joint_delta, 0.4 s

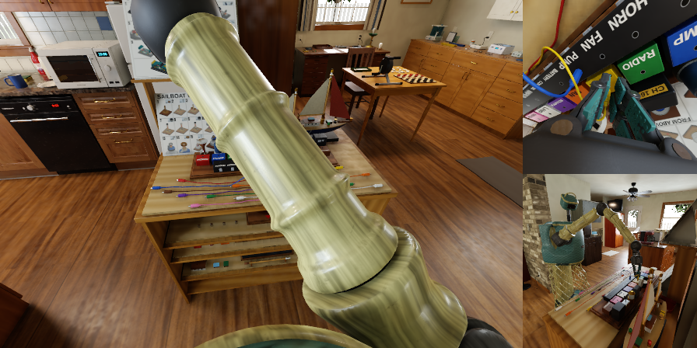R joints 128 -13 -25 88 17 -35 55, 871 -381 96, 15 -32 -94, 95 31 5, 11. Torso joints 620. Base. Head -29 39. Camera 124 -42 619, 67 -38 -64, -49 -87 0

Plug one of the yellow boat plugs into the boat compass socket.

R495502501498501501500490 B500500500
